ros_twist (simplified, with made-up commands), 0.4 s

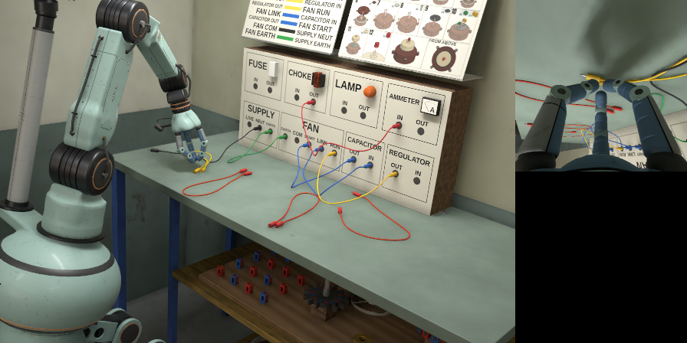R 401 99 46, 17 -26 -95, 99 7 15, 8, tips 0 -12 147, 10 6 146, -10 6 146. Base. Camera -693 -1259 630, 67 66 -34, 72 -69 7

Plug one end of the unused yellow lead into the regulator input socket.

twist: {linear: {x: -0.021, y: -0.023, z: -0.050}, angular: {x: 0.00, y: 0.00, z: -0.28}}
gripper: {position: 0.008}
thumb: {thumb_x: 0.000, thumb_y: 0.000, thumb_z: 0.000}
index: {index_x: 0.000, index_y: 0.000, index_z: 0.000}
middle: {middle_x: 0.000, middle_y: 0.000, middle_z: 0.000}
cmd_vel: {linear: {x: 0.000, y: 0.000}, angular: {z: 0.000}}
